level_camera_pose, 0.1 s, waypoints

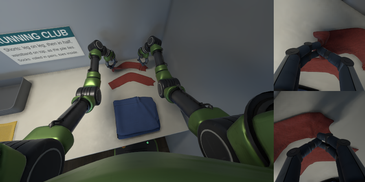R 51 693 654, 0 100 0, 94 0 -34, 0, tips 0 -3 143, 12 3 146, -12 3 146. L -208 693 622, 0 100 0, 84 0 54, 0, tips 0 4 141, 12 -5 144, -12 -6 144. Base. Camera 1565, 0 88 48, 100 0 0
R513673413500600500594500466000t500500500i500500500m500500500 L448673405500600500584500554000t500500500i500500500m500500500 B500500500

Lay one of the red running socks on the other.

R514670411501600500594500467000t500496502i500501501m500501501 L449670403500600500584500554001t500479487i500517491m500519490
